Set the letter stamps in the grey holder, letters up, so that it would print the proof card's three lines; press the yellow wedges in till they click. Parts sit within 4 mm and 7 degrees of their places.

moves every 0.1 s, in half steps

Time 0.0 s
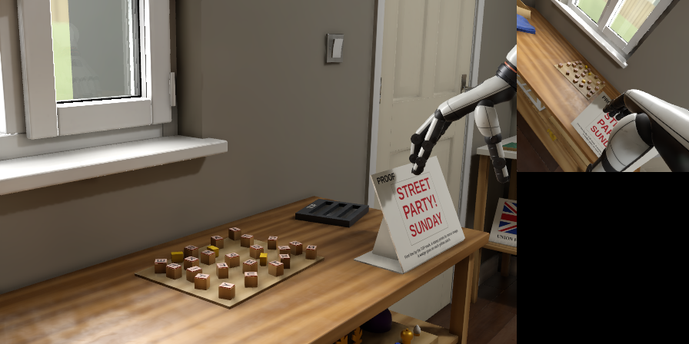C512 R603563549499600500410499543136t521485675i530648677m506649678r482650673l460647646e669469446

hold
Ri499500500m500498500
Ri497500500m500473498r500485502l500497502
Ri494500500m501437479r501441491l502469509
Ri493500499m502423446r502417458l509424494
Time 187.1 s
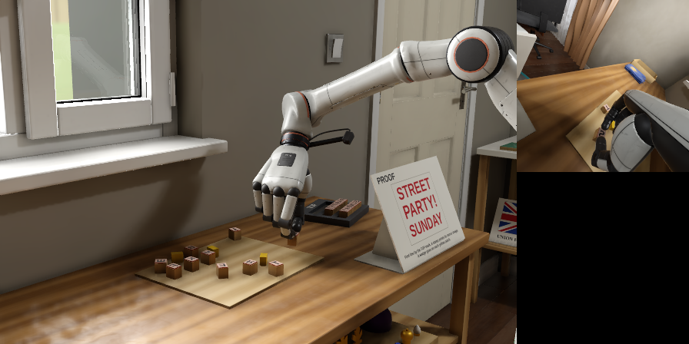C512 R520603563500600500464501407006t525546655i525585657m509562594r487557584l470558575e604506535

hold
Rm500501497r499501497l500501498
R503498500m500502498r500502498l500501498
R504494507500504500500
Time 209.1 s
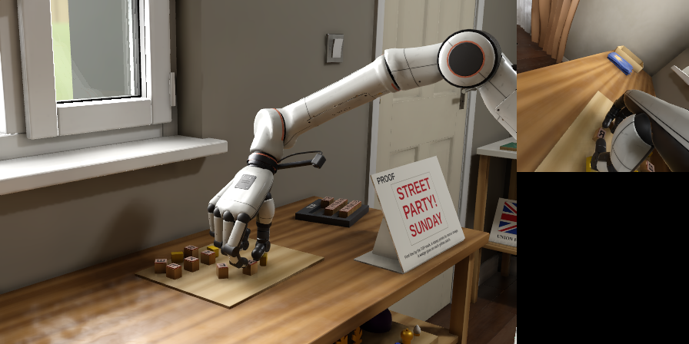C512 R497611539500600500445500416012t524543655i524590657m509562605r486557594l470555585e596508527

hold
R503498500
Rt500503500i500497500
Rt501505500i501494500
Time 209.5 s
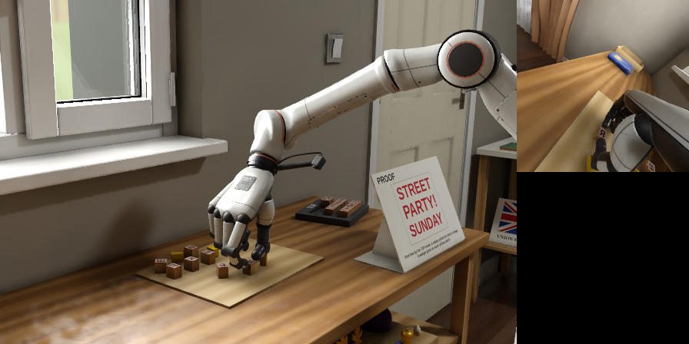C512 R497611539500600500445500416010t524544655i525589657m509562605r486557594l470555585e596508527

Rt500505500
Ri501494500
Rt500500499i500498499
Rt501504497i501494496m500500497r500500497l500501498
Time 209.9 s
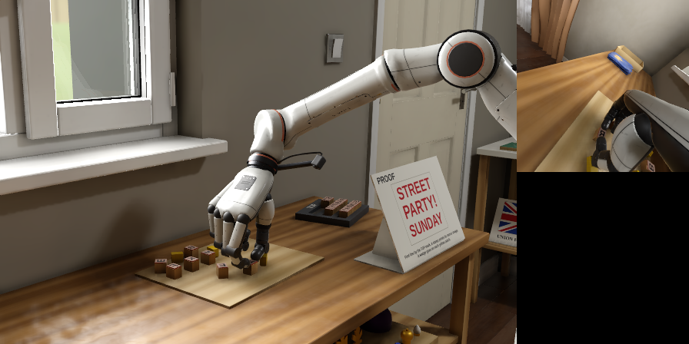C512 R497611539500600500445500417006t524546655i525585657m509562605r486557594l470555585e596508527

Rt502509495i502490494m500499495r500500496l501500496
Rt502511495i502489495r500500496l501501496
Rt501513495i502488495m500500495r500500496l501501496
R501488499m500500495r500500496l501501496
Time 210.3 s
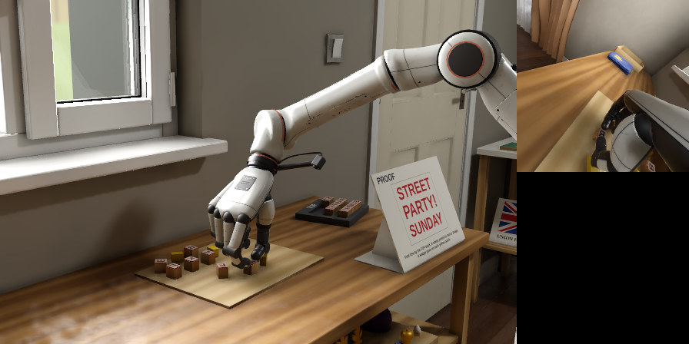C512 R497611539500600500445500417006t525546655i526585657m509561599r486557588l470557579e596508527

R501478499r500501496
R501462501m500500496r500501496l500501497
R501456501m500500496r500501496l500500497
R501468501m500500496r499501496l500501497
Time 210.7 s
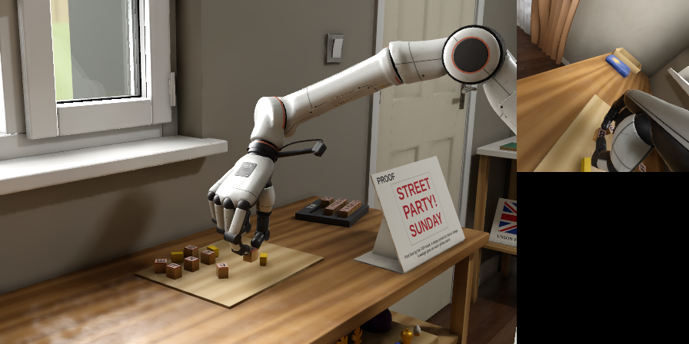C512 R497604540500600500445499416006t525546655i526585657m509561594r486558584l470558576e598506526

Rm500501496r499501497l500501497
hold
Rm500502498r500502498l500501498
R504496501500502500500
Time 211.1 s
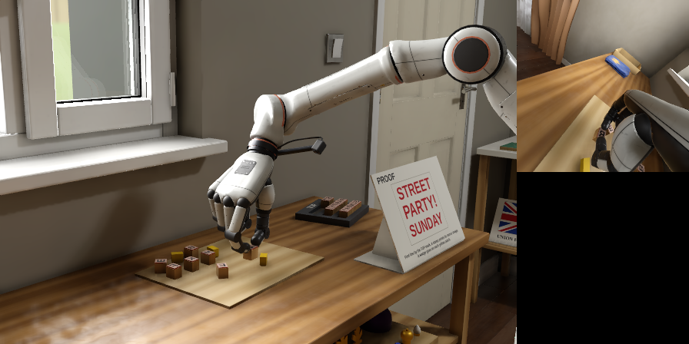C512 R497603540500600500445500417007t525546655i526585657m509563590r486560580l469559573e598506526

R506492511500504500500
R512486525500508500500
R523484549501514499500
R530486570501522499500
